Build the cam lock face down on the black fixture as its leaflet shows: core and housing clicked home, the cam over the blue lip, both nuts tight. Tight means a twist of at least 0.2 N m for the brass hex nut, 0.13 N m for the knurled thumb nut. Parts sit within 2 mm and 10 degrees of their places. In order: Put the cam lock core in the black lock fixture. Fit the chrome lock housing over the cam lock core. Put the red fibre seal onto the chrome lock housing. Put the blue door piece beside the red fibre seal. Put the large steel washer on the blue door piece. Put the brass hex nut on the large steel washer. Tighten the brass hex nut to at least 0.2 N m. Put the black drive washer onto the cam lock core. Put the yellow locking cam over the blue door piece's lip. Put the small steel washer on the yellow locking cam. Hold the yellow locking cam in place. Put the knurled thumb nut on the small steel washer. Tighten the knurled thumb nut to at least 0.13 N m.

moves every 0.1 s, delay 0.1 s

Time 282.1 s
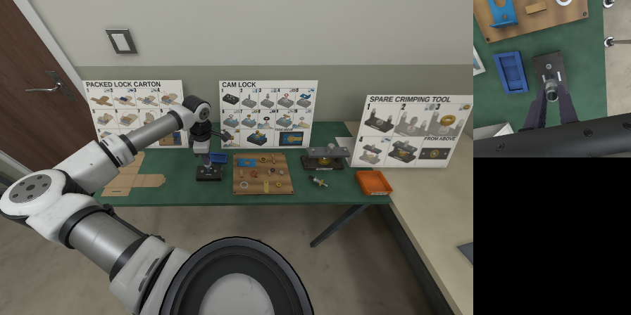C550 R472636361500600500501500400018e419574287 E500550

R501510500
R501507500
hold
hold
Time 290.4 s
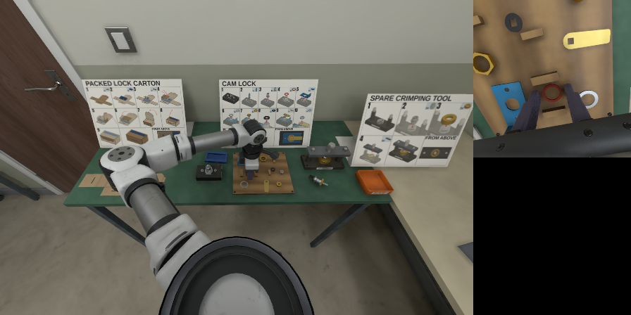C550 R515656360500600501500501400039e438584314 E500550

hold
hold
hold
hold
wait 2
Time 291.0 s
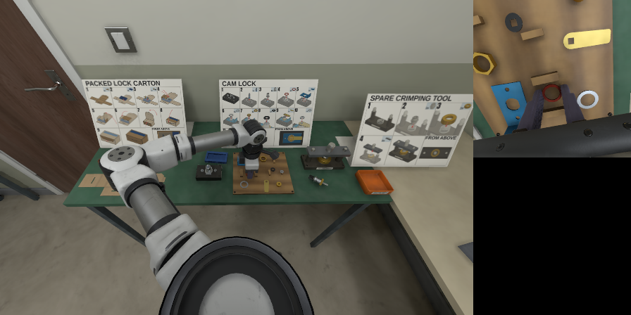C550 R515656360500600501500501400028e438584314 E500550

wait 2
R498486500
R493472500
R477464501
R461466501
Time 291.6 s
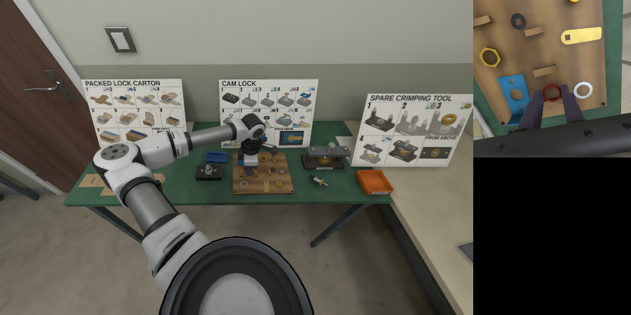C550 R513648360500600501500501400028e437581313 E500550

R449472501
R445479502e473492464
R443486502
R444492502
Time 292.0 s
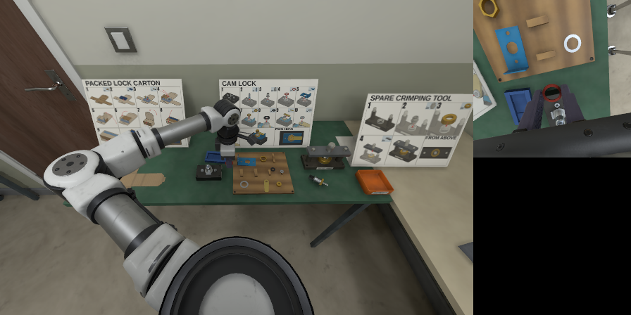C550 R491637360500600501500501400028e426574300 E500550

R452500501
R464507501
R481510501
R494509501
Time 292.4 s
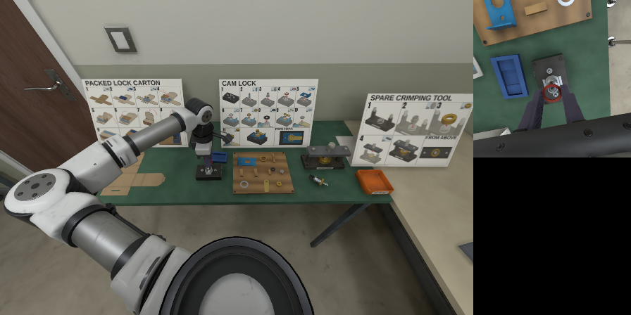C550 R473637361500600500500500400028e419574289 E500550

R500506500
hold
hold
hold
R500507500
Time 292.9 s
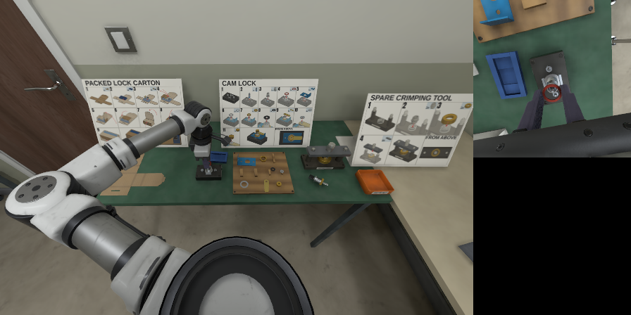C550 R473640361500600500500500400028e419575288 E500550

R500513499
R500513499
R500509500
R500508500
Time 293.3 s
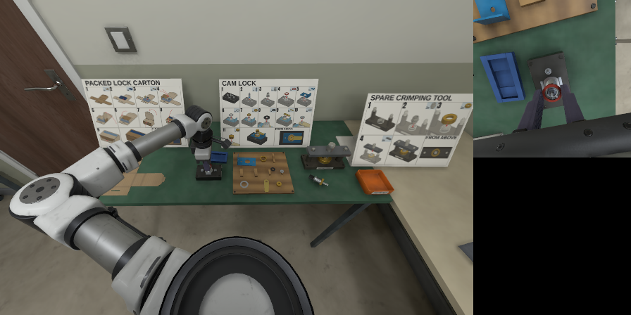C550 R473643361500600500500500400028e419577288 E500550

R500511500
R500512500
R500512500
R500509500
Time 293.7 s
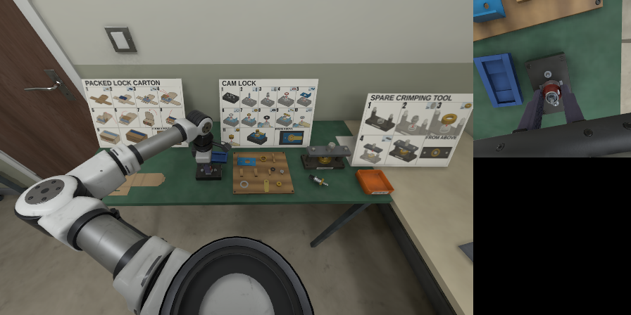C550 R473648361500600500500500400028e419579288 E500550

R500506500
hold
hold
R500500500500500500510
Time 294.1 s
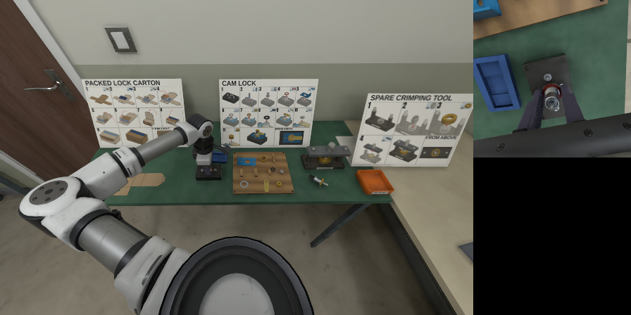C550 R472650361500600500500500400028e419580288 E500550

R500500500500500500508
hold
hold
R500498500
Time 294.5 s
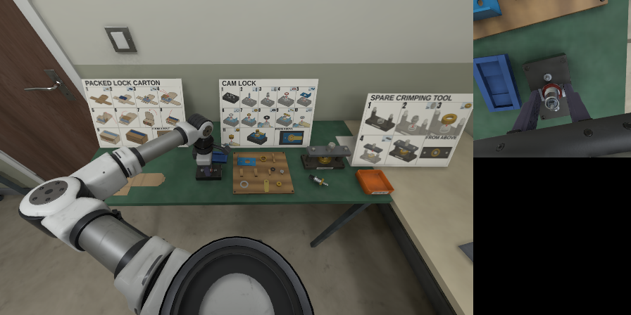C550 R473650361500600500500500400036e419580288 E500550

R500488500
R501476501500500500504
R508468504
R519468507500501500511
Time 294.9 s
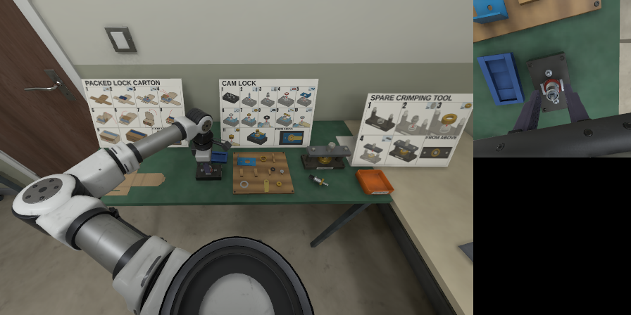C550 R473644361500600500500500400036e419578288 E500550

R533481512499502500500
R544496517499502500514e520503535
R549507519500502500500
R550511519500502500500
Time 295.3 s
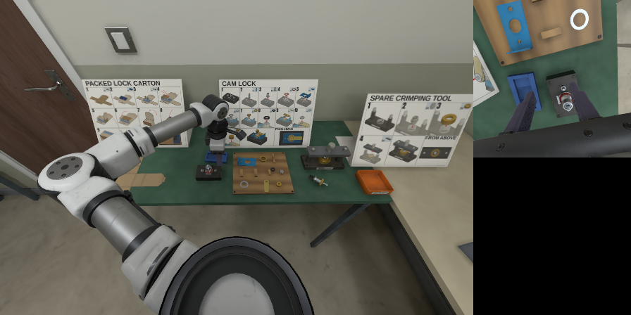C550 R491639367500600500498500400053e428576302 E500550

R547514518500502500500
R544515517
R537516514501501500500
R528514510
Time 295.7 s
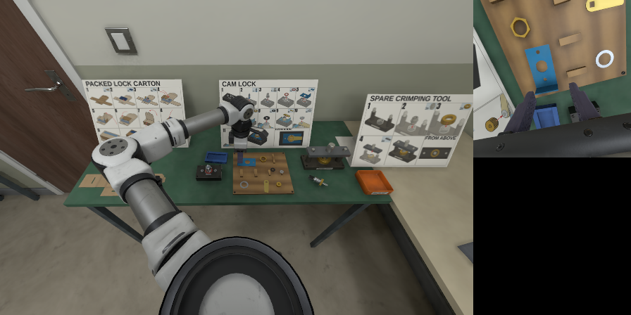C550 R507644374500600499496499400053e438578314 E500550

R515508505
R505502502500501499500
hold
hold
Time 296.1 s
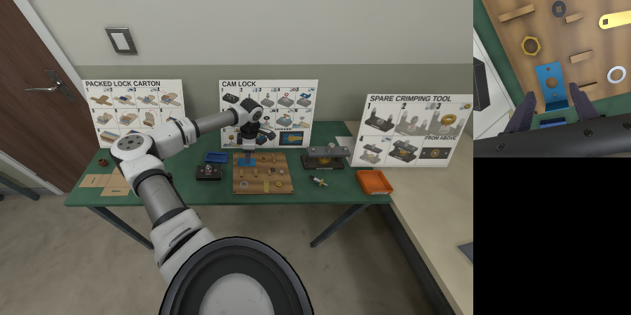C550 R513647376500600500494500400053e443580319 E500550

R500512500
R500523500
R500522499
R500514500
